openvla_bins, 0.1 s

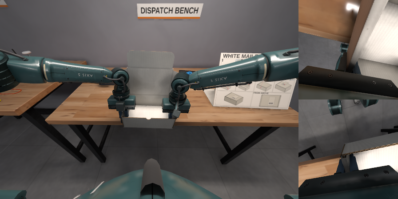R 111 100 492, -2 77 64, -100 -2 0, 9. L -118 98 477, -2 89 45, 100 2 1, 10. Base. Head 1 40. Camera 1200, 0 -76 -64

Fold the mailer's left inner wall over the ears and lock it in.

128 128 128 128 128 128 1 128 128 128 128 128 128 8 128 128 128 128 128
